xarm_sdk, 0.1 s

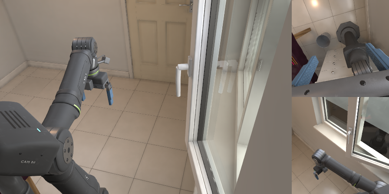R 318 74 1258, 0 0 -100, 0 -100 0, 110. Camera -345 -362 1854, 74 26 -62, 29 -96 -6
arm.set_servo_cartesian([318.1, 74.0, 1258.2, 180.0, -0.1, 0.0])
arm.set_gripper_position(850)

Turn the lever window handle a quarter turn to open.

arm.set_gripper_position(541)
